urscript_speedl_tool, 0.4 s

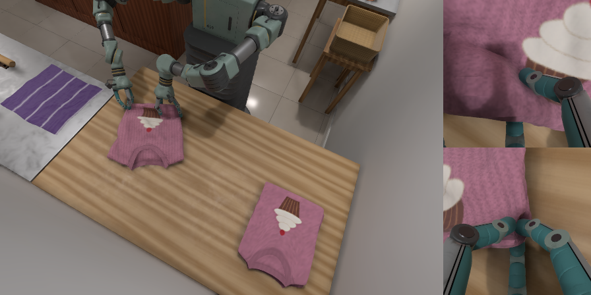R -396 973 704, 19 71 -68, -64 61 46, 4, tips 0 -10 146, 3 4 148, -13 8 145. L -226 970 682, -18 89 -41, -53 -44 -73, 59, tips 0 11 148, 79 -46 142, -6 -8 147. Base. Camera 1003, 6 89 45, 100 -7 0

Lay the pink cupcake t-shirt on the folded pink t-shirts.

speedl(in_tool([-0.003, -0.004, 0.003, 0.00, 0.00, 0.00]), a=5) # right
rq_move(214) # right
set_thumb([0.000, 0.000, 0.000]) # right
set_index([0.000, 0.000, 0.000]) # right
set_middle([0.000, 0.000, 0.000]) # right
speedl(in_tool([0.003, 0.001, 0.000, 0.00, 0.00, 0.00]), a=5) # left
rq_move(176) # left
set_thumb([0.000, 0.000, 0.000]) # left
set_index([0.000, 0.000, 0.000]) # left
set_middle([0.000, 0.000, 0.000]) # left
set_base([0.000, 0.000, 0.000])
